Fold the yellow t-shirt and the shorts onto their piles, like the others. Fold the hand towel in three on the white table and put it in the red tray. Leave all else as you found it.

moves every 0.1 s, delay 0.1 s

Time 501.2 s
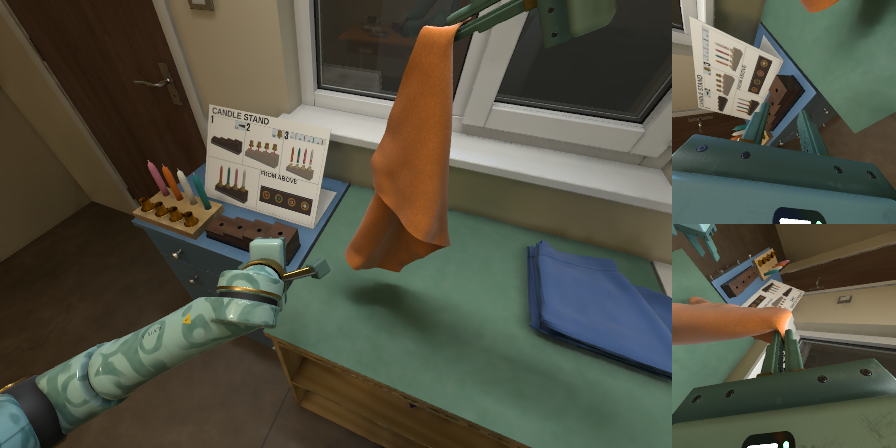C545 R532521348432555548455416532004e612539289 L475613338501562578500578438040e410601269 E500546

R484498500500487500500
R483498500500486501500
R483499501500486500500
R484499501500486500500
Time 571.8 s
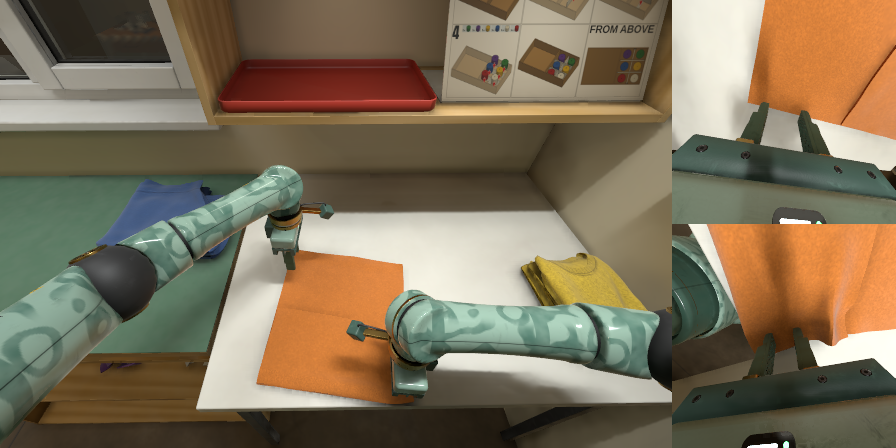C545 R528648294500600501509499600026e599583281 L476638357500600500492500400042e433575299 E500546

R500497499500501500497
R500494499
R501491501499502500500
R501488503499503500497
R500486504500503500500
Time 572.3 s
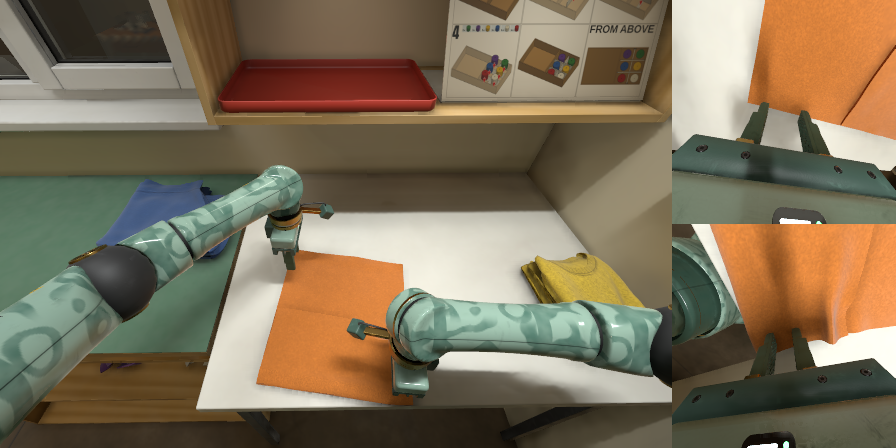C545 R528645294500600500510500599023e599582281 L476638357500600500492500400042e433575299 E500546

R500487505500503500494
R501489507500503500500
R501491510500502500486
R501493514
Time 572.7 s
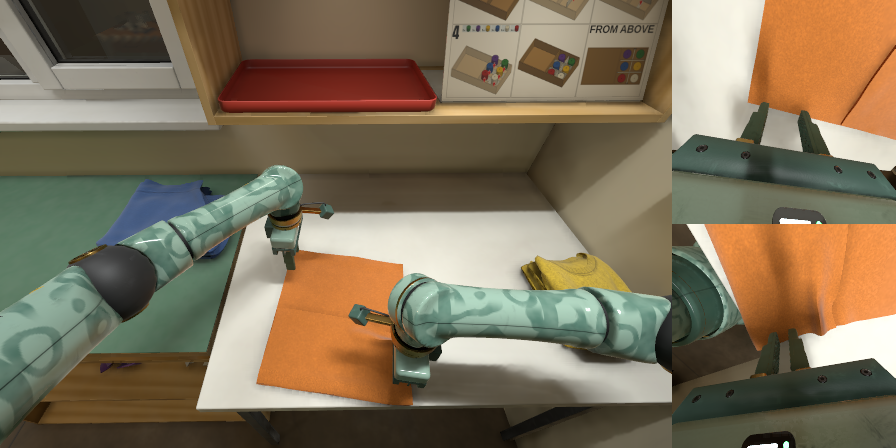C545 R529640296500600500515500599014e600579284 L476638357500600500492500400042e433575299 E500546

R501495517
R501496517
R501497515
R501502513
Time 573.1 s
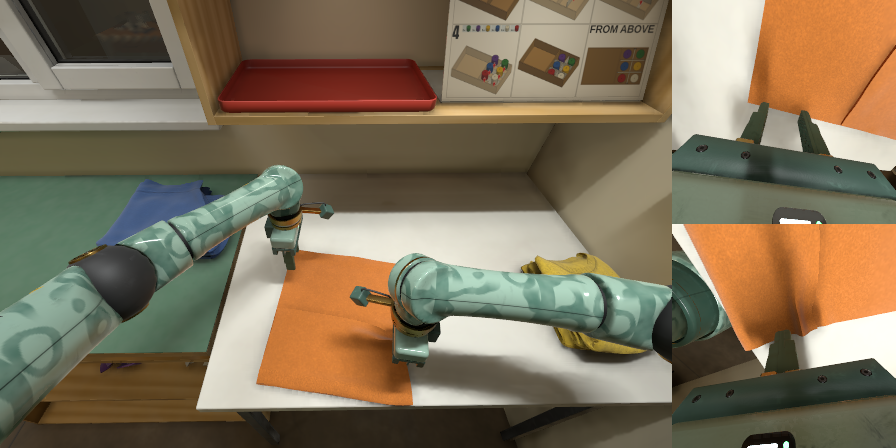C545 R529638303500600500515500599000e599577285 L476638357500600500492500400042e433575299 E500546

R500507510
R500511507
R500514504
R500514502
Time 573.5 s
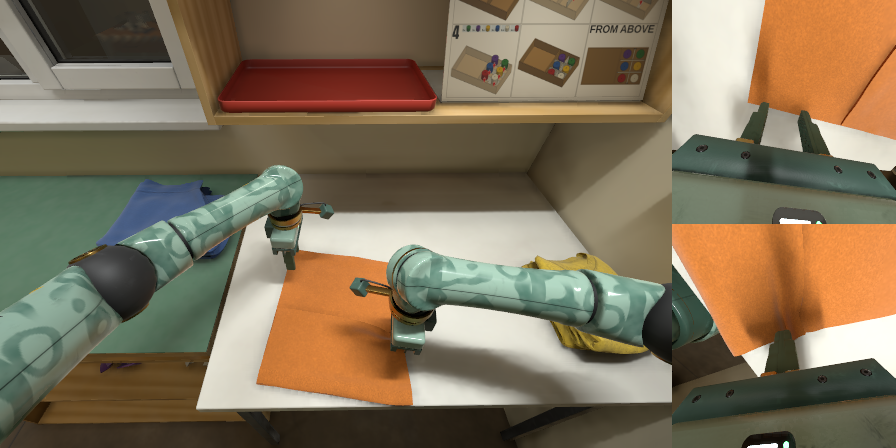C545 R529641308500600500515500599000e598578285 L476638357500600500492500400042e433575299 E500546

R500512502
R500508501
R500506500
hold
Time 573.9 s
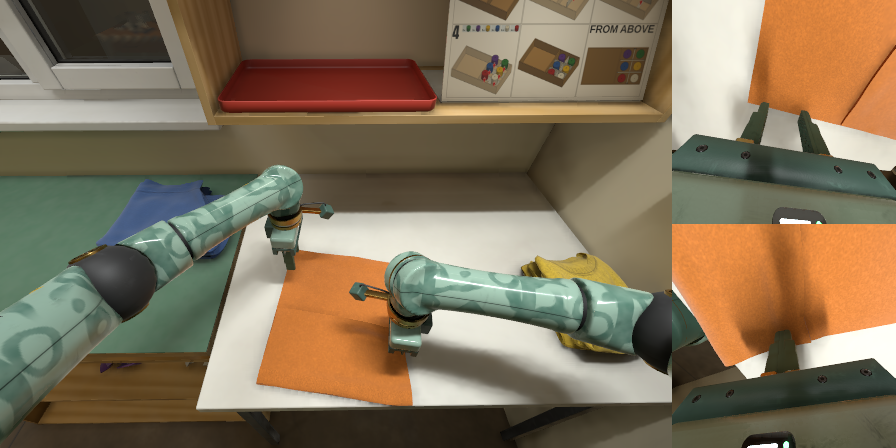C545 R529646308500600500515500599000e597580285 L476638357500600500492500400042e433575299 E500546

hold
hold
R500501500
R500502500
R500503499
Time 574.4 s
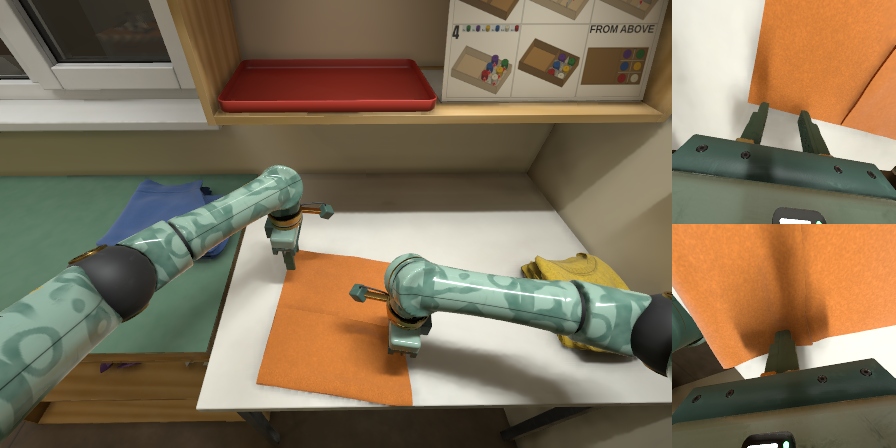C545 R529647309500600500515500599000e597581284 L476638357500600500492500400042e433575299 E500546

R500503499
R500503499
R500503499
hold
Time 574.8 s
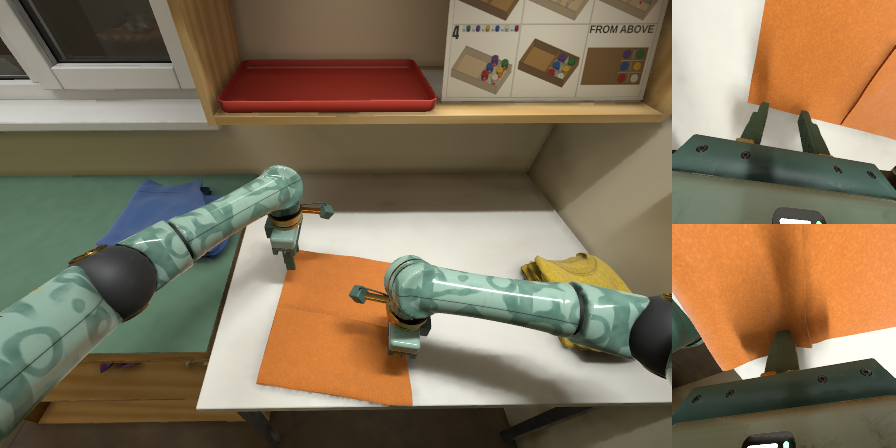C545 R529648309500600500515500599000e597581284 L476638357500600500492500400042e433575299 E500546

hold
R500503499
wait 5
R500497500
R500494500
R499489500
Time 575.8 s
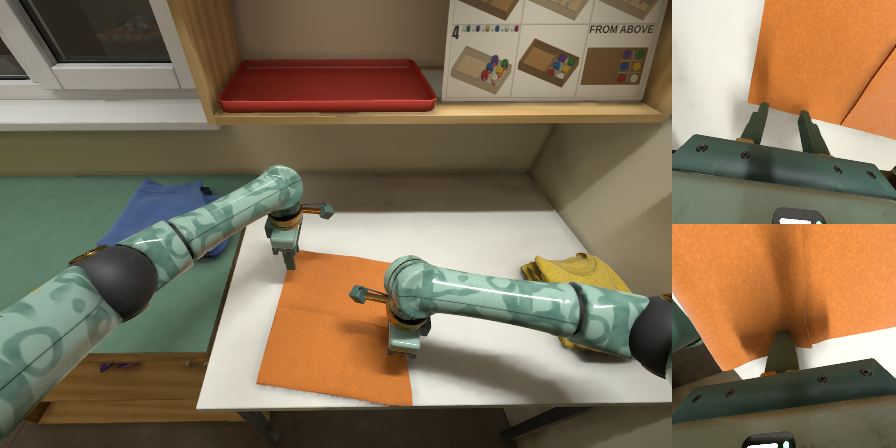C545 R529647309500600500515500599000e597581284 L476639357500600500492500400042e433575299 E500546

R499484501
R500483503500499501500
R501486504
R501490507
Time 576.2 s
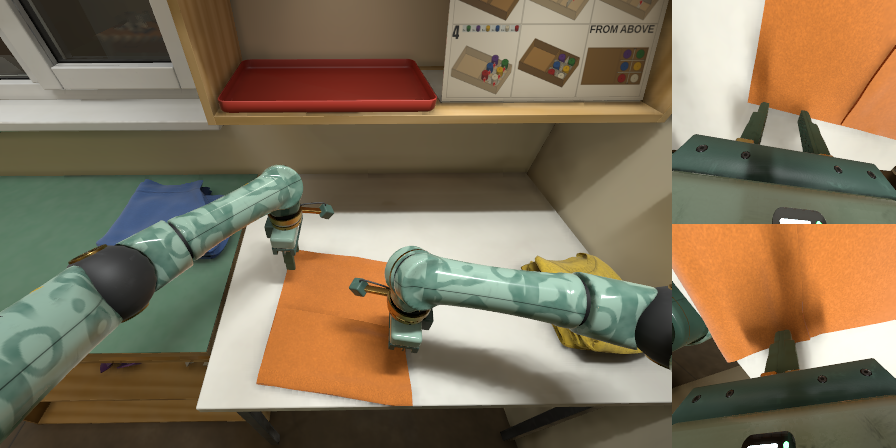C545 R529641310499600500515500599000e598577286 L476638357500600500492500400042e433575299 E500546

R500493510500500500518
R501494514
R502494518500500500526
R503495522
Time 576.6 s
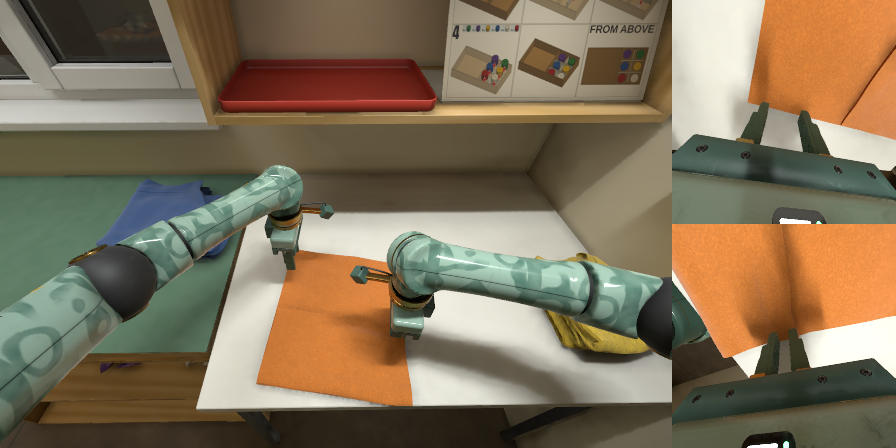C545 R530638314499600500514500599018e597576287 L476638357500600500492500400042e433575299 E500546

R503496524500500500506
R503497524
R503498522500500500503
R503499518
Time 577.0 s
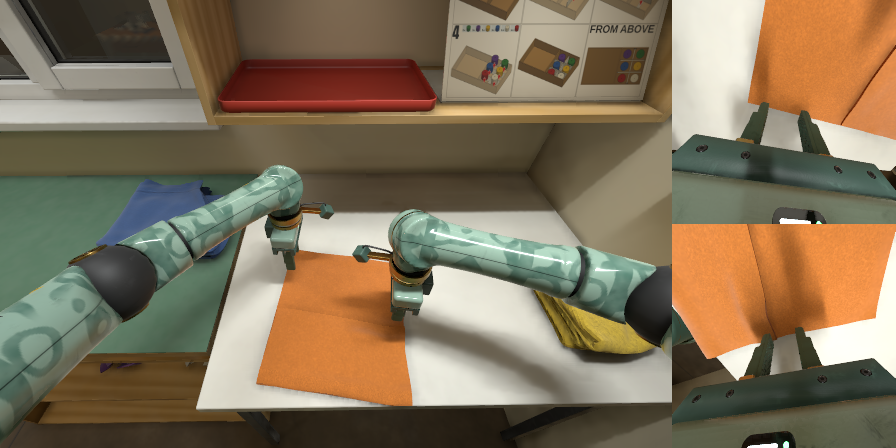C545 R531637323499600499514501599032e595574290 L476638357500600500492500400042e433575299 E500546

R502499513
hold
R501500502
R500500500
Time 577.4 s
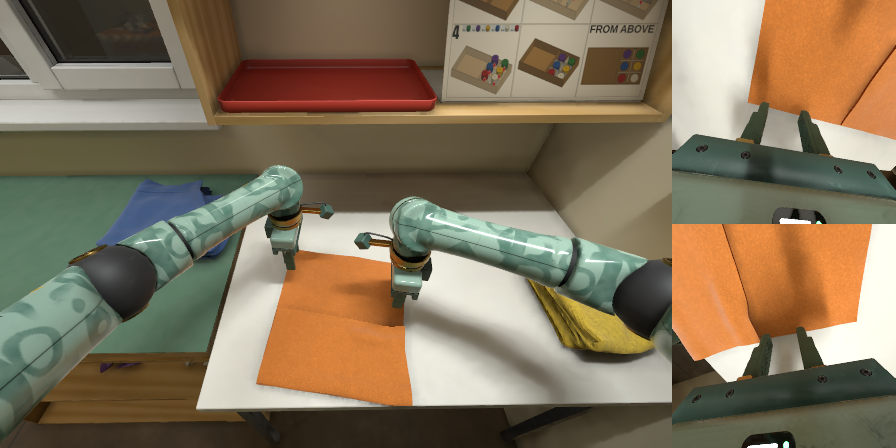C545 R532637330499600499514501599035e593573291 L476638357500600500492500400042e433575299 E500546

hold
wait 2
R501499504 L501500500500501500500
R502500509 L501500501
R502500514 L502500503500501500500
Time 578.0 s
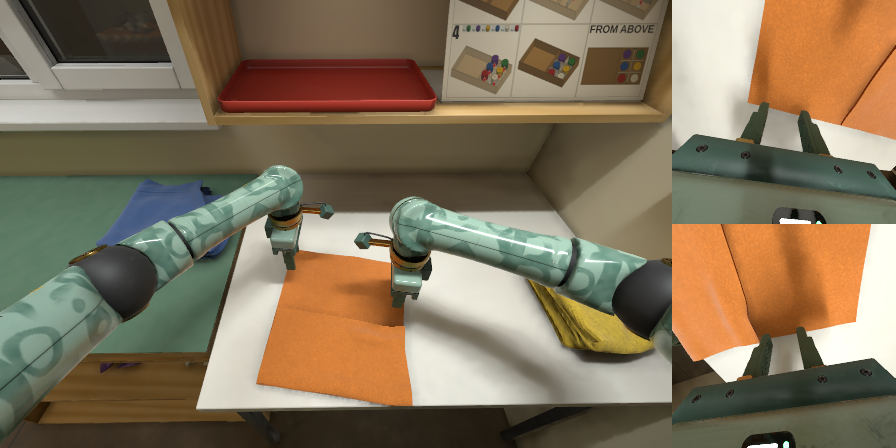C545 R532637330499600499514501599035e593573291 L476639357500600500492500400042e433575299 E500546

R502500518501501500500 L503500504500502500497
R502501521 L503501504500502500500
R503503522 L503502505500502501500
R503504522 L503503505500503501500
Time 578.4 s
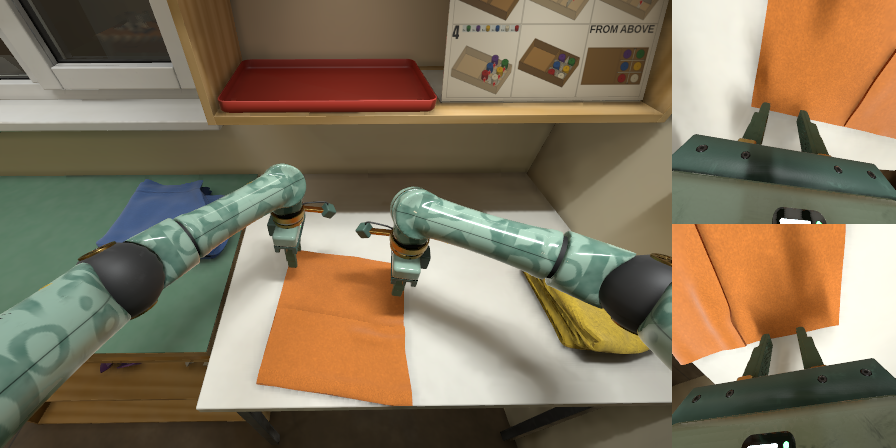C545 R533637338499600500515500599035e590573293 L477639359500600500490500401039e436574299 E500546

R503504521500501499500 L504503505500503500500
R502504518 L503504505500502500500
R502505516 L503505504501502500497
R503507515 L503506504501502500500
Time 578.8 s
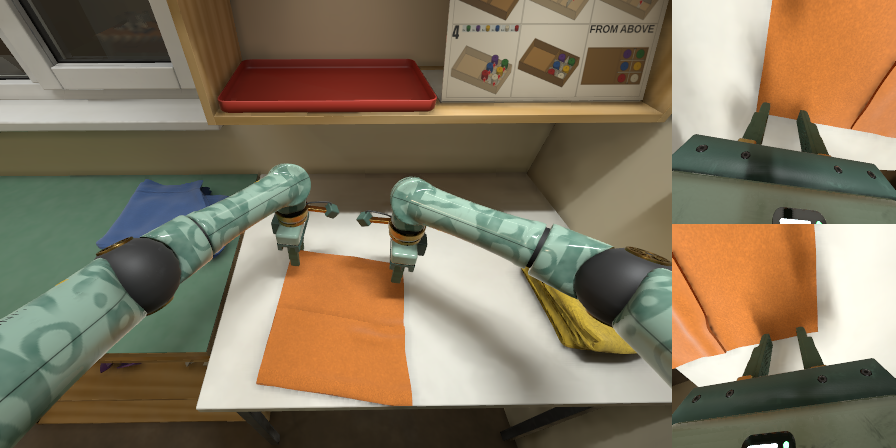C545 R534640348500600499516501599035e582573296 L478641361500600499486499401039e442573300 E500546

R502509513 L503507504500502500500
R502512510 L503509504
R501513507 L502511502
R501512504 L501509501
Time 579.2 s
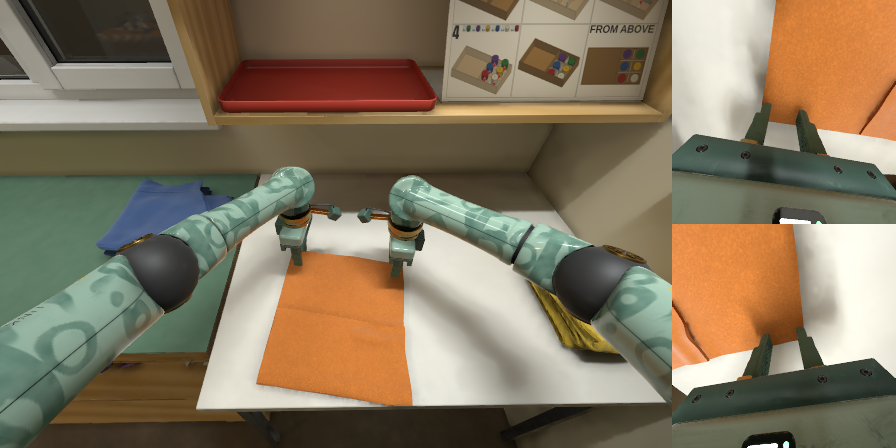C545 R535644352500600499516501599035e578574296 L479644363500600499483499401036e448572300 E500546

R500509502501500500500 L500506501
R501504501 L500503501
hold
R500499500
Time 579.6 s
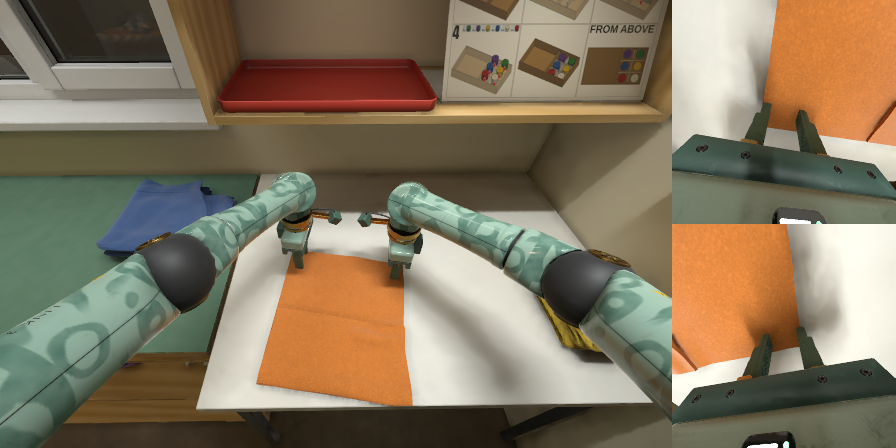C545 R535648354500600500516500599035e576576296 L480647364500600499483499401036e453571300 E500546

hold
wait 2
R500500499 L500500499
R500501499 L500502499
R500503500 L500503499
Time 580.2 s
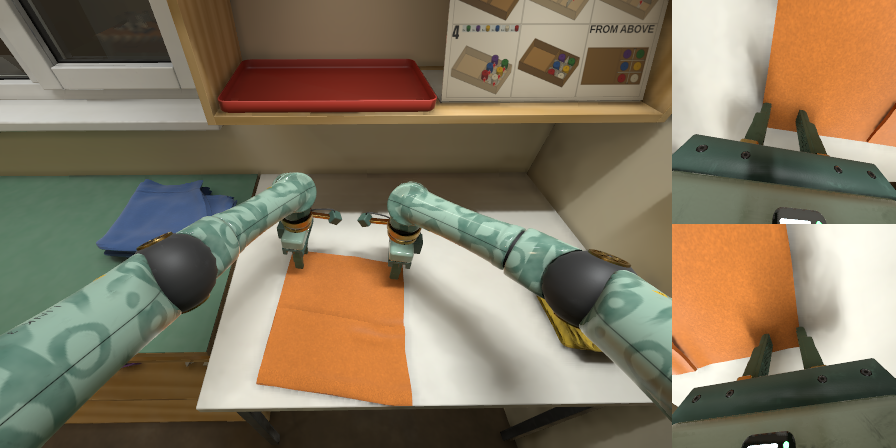C545 R535648354500600500516500599035e576576296 L480648364500600500483500401036e453571300 E500546

R500503500 L500503499
R500503500
R500503500
hold
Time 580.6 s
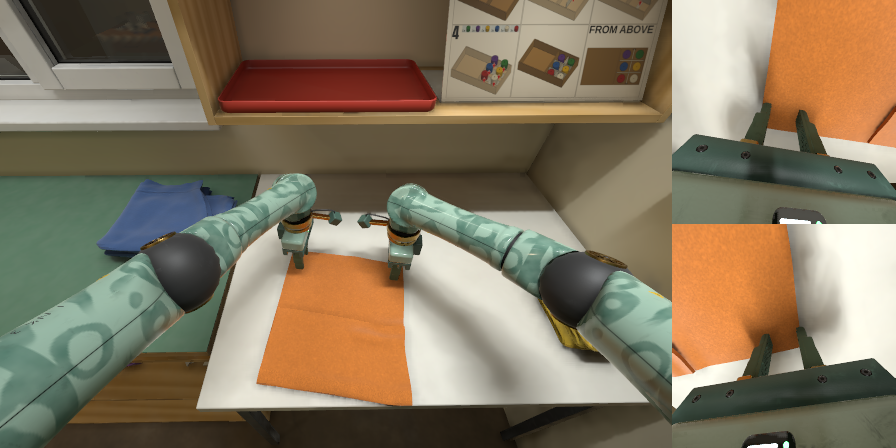C545 R535649354500600500516500599035e575576297 L480648364500600500483500401036e454571300 E500546

hold
R500503500500500500496 L500503499500500500496
hold
L500503499499500500497
R500502500
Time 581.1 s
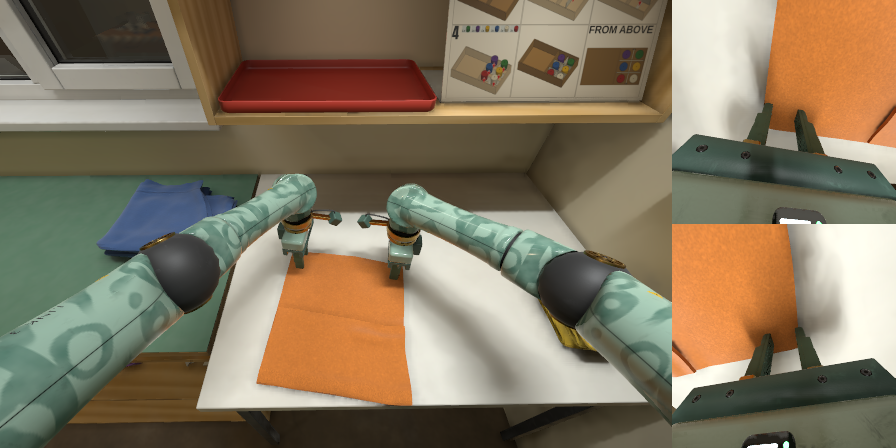C545 R535649354500600500516500599031e575576297 L480648364500600500483500401032e454571300 E500546

R500502500501501500496 L500502499500500500497
hold
R500503500500500500497 L499503499
hold
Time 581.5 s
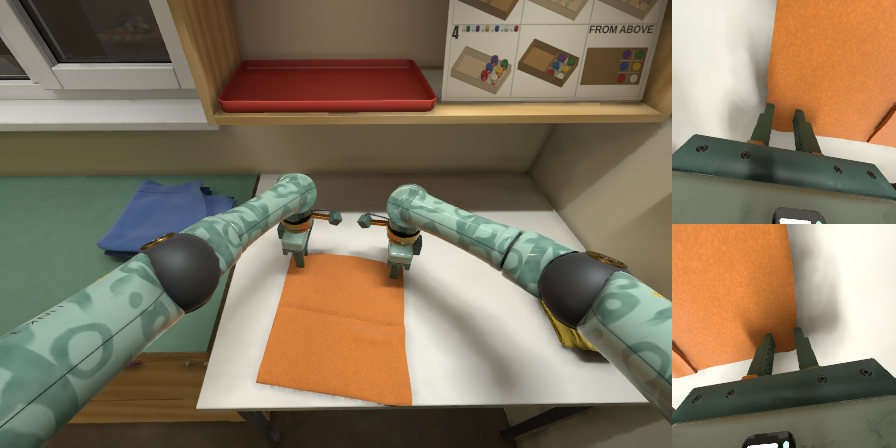C545 R535649354500600501517499599025e575576296 L480648364500600500483500401027e454571300 E500546

R500502500500500500497 L499503499500500500495
hold
R500503500
L500503499
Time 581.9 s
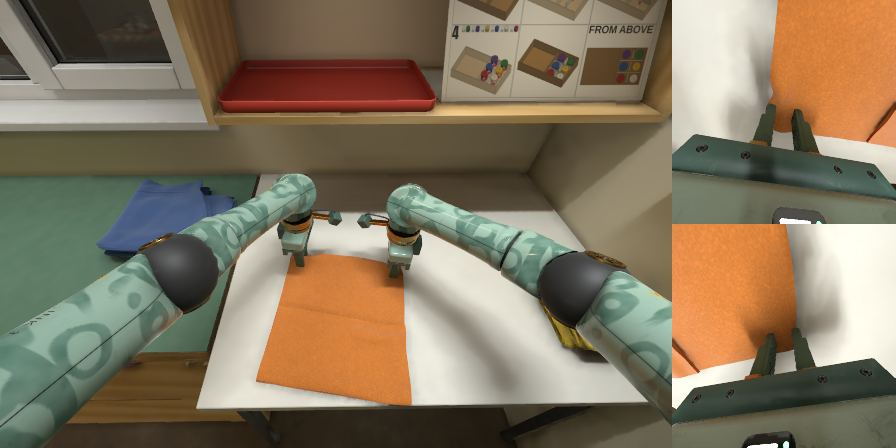C545 R535649354500600500516500599023e575576297 L480648364500600500483500401023e453571300 E500546

R500503500500500500495 L500503499499500500494
hold
R501502500
hold
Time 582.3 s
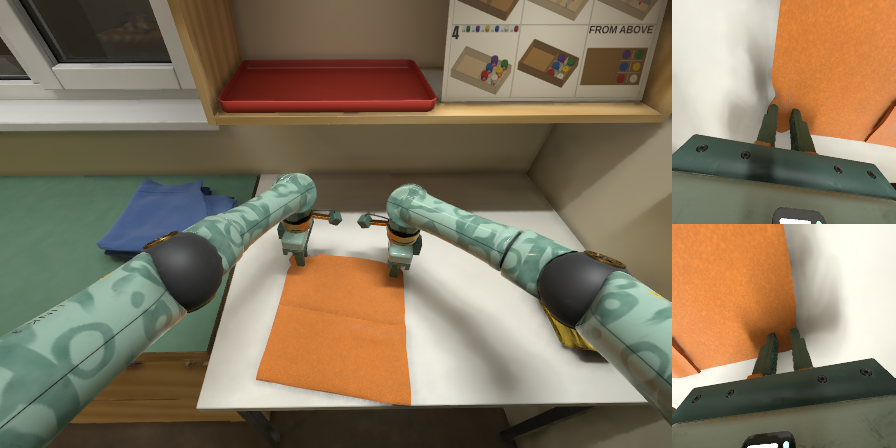C545 R535649354500600500516500599019e575576297 L480648364500600500483500401018e455570300 E500546

R500503500500500500494 L499502500500500500495
hold
L499503499
hold
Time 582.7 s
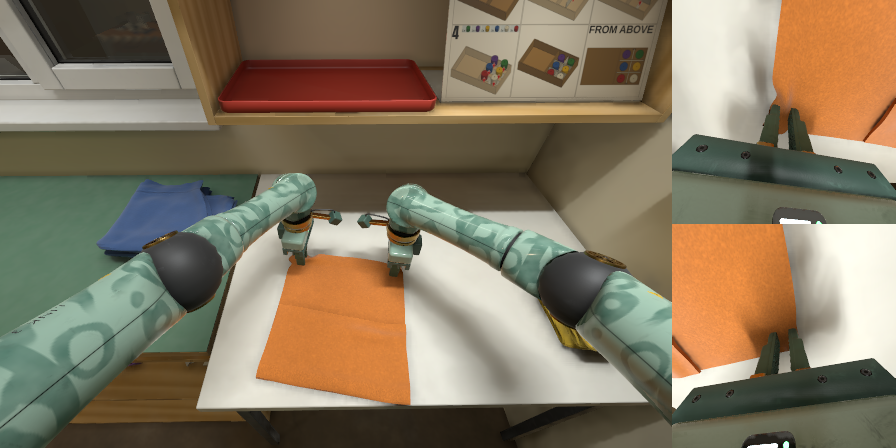C545 R535649354500600500516500599014e575576297 L480648364500600500483500401013e455570300 E500546

R501503500500500500493 L499503499500500500493
R501503500500500500493 L499503499500500500493
R501503499500500500495
R501503500500500499495
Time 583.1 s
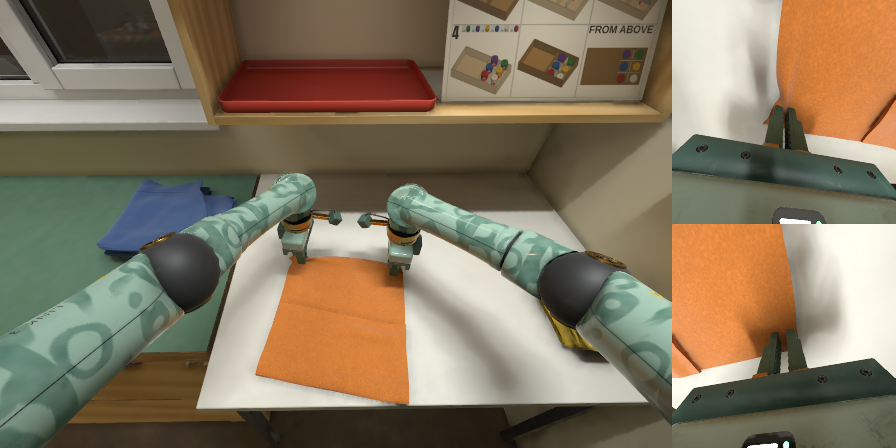C545 R535649354500600500516500599010e575576297 L480648364500600500483500401005e454571300 E500546

hold
hold
hold
hold
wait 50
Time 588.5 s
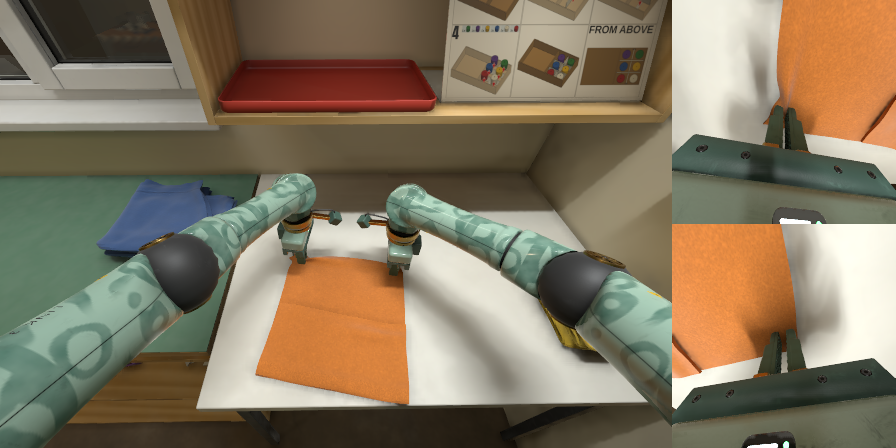C545 R535649354500600500516500599009e575576297 L480648364500600500483500401005e454571300 E500546

R501502499
R501500499 L499501499
R501499498 L499499498
R501497498 L498498497500499501500
R501494497 L498496497
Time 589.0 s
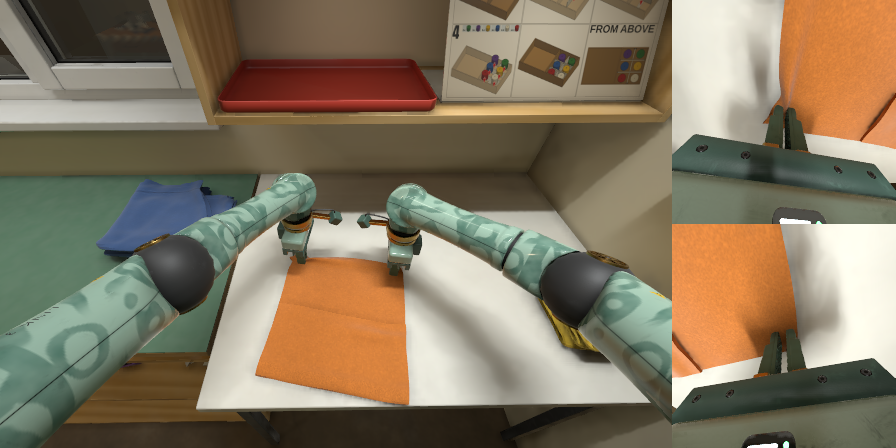C545 R535648354500600500516500599009e576576296 L480647363500600500483500401005e452571300 E500546

R501493497 L499494497
R500493497 L499493497
R500493498 L499493498
R500493498 L499493498
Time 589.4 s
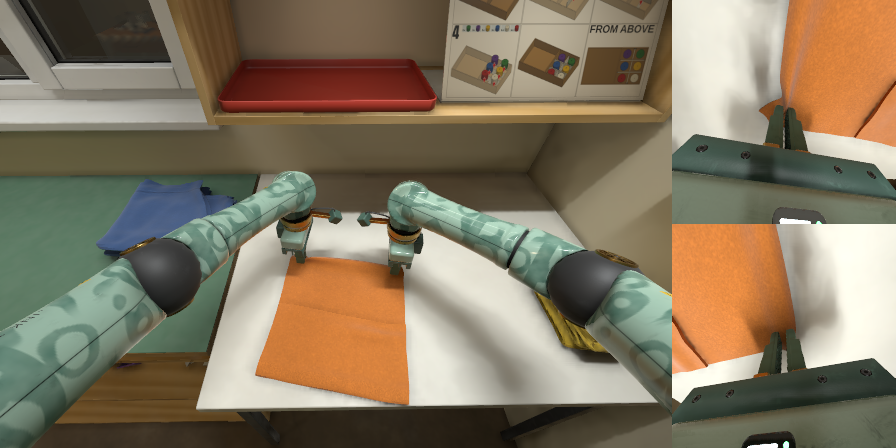C545 R535645353501600500516499599009e578575296 L480645362499600500484500401005e447573300 E500546

R500494498 L500494498
R500496498 L499496498
R500497498 L499497499
hold
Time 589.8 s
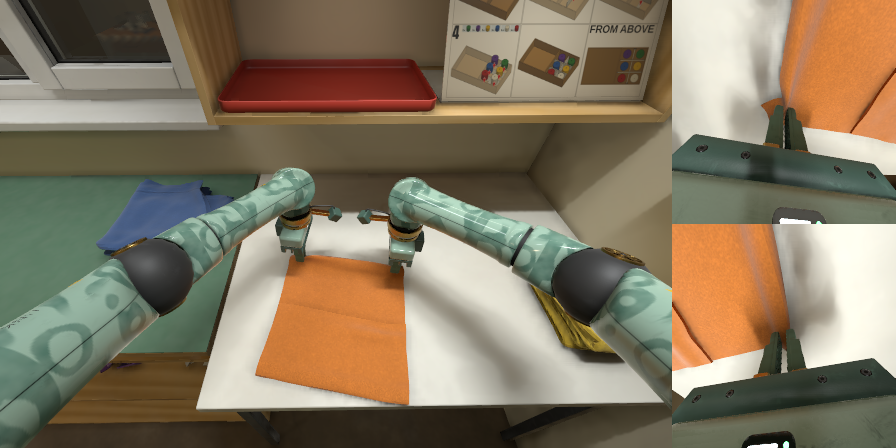C545 R535643352500600500516500599009e579575296 L479643362499600500484500401005e445573300 E500546

hold
hold
R501500499500500501500
L500499499
R501498498500500500500 L499497498
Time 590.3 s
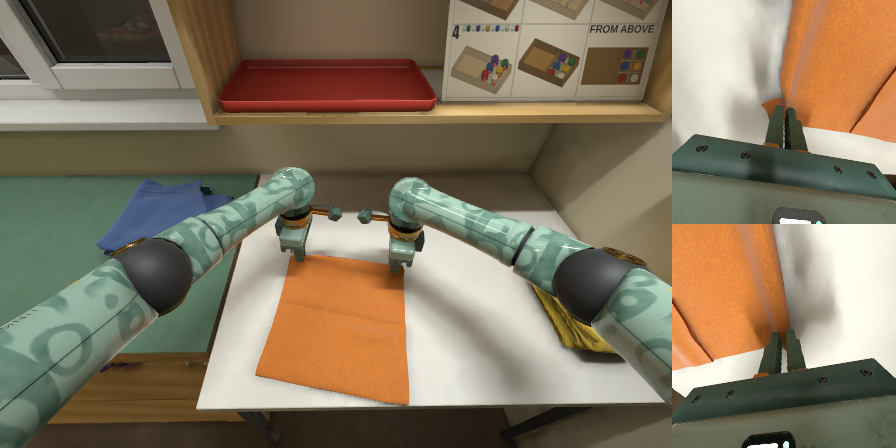C545 R535643352500600500516500599009e579575296 L480643362500600500484500401005e445573300 E500546

R500495497 L499495496501499500500
R499492495501500499500 L499492495502499500500
R500490493502500499500 L498490493502499500500
R500489491503499500500 L499488491502500500500
